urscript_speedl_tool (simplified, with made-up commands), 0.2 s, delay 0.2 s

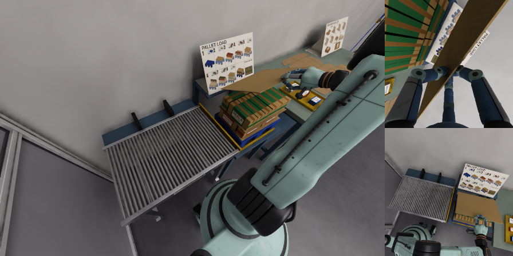R 442 388 570, -47 45 76, -24 -89 38, 0, tips 0 -11 144, 5 3 142, -5 3 142. Base. Head -31 55. Camera 748, 0 82 57, 100 0 0

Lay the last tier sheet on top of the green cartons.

speedl(in_tool([-0.030, -0.060, -0.003, -0.17, -0.04, -0.03]), a=5)
rq_move(230)
set_thumb([0.000, 0.000, 0.000])
set_index([0.000, 0.000, 0.000])
set_middle([0.000, 0.000, 0.000])
set_base([0.000, 0.000, 0.00])
set_head([0.00, 0.00])
